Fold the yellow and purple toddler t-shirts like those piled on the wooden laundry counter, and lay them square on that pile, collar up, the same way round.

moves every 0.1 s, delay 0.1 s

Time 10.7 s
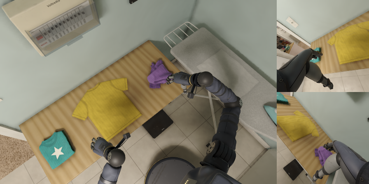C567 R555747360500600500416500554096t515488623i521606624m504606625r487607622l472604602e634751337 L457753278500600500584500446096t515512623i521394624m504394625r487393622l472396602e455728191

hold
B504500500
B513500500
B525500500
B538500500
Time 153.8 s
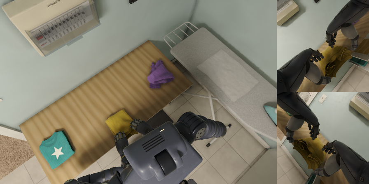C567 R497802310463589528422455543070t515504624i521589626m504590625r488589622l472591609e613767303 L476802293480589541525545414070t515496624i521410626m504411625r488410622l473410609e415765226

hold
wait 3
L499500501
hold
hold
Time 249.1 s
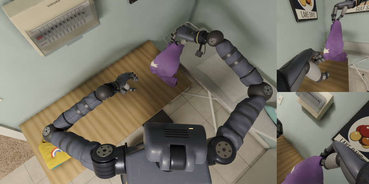C567 R545702406462589524424455547000t515537625i521551626m503546624r487547622l472549610e635691330 L493736359560580504480520404040t515480624i521426625m504426625r487425622l472423609e398725289

R504486476498512504500 L480498490502506490500
R504488475498512504500 L481498490501506490500
R505489474498513504500 L482497491501506489500
R506490474498513504500 L483498491501506489500
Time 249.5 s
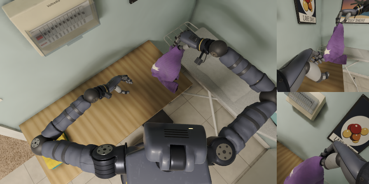C567 R547696395462588529437452561000t515537625i521551626m503546624r487547622l472549610e642685322 L485734354572570500474526407040t515480624i521426625m504426625r487425622l472423609e391718275

R506492473498512504500 L484499492502506489500
R506494472498512504500 L485499492502506489500
R505495471498512504500 L486500492501507489500
R506496471498512504500 L487500493501507490500e502510489
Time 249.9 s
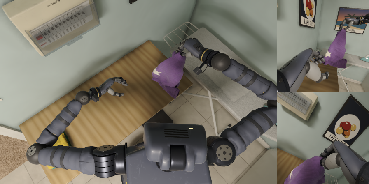C567 R550693384463586534452450572000t515537625i521551626m503546624r487547622l472549610e648684314 L478733351582558495471533410040t515480624i521426625m504426625r487425622l472423609e389717266

R505498476498510504500 L491499495502505491500e502509492
R503499488 L496499497
R501500497499502501500
hold
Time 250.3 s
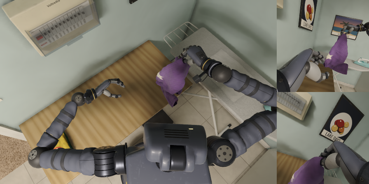C567 R552692375463585537463450578000t515537625i521551626m503546624r487547622l472549610e651684309 L475733349587549491470537412040t515480624i521426625m504426625r487425622l472423609e390720262

hold
hold
hold
hold
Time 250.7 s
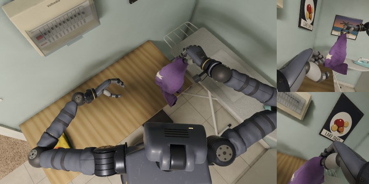C567 R552692376463585537463450579000t515537625i521551626m503546624r487547622l472549610e651684309 L475733349587549491470537412040t515480624i521426625m504426625r487425622l472423609e390720262

hold
hold
hold
hold
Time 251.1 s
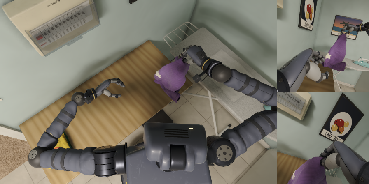C567 R552692376463585537463450578000t515537625i521551626m503546624r487547622l472549610e651684309 L475733349586549491470537412040t515480624i521426625m504426625r487425622l472423609e390720262

hold
hold
hold
hold
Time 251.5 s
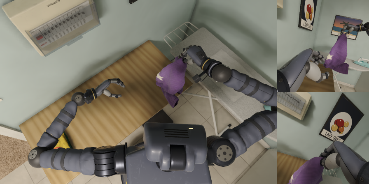C567 R551692376463585537463450578000t515537625i521551626m503546624r487547622l472549610e651684309 L475733349586549491470537412040t515480624i521426625m504426625r487425622l472423609e390720262

hold
hold
hold
hold
